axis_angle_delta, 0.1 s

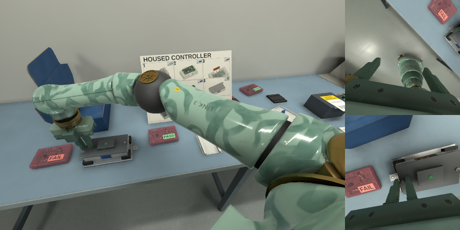R 611 -17 55, 0 -2 -100, -49 -87 1, 16. L 456 242 242, 0 0 -100, 0 -100 0, 110. Base. Head -39 41. Camera 158 -53 496, 58 -47 -66, -63 -78 0

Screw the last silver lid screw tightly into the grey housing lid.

right position: 0.0 0.0 0.0; rotation: 0.00 0.00 1.00 24.3
left position: 0.0 0.0 0.0
base: 0.0 0.0 0.0
head: 0.1 0.0
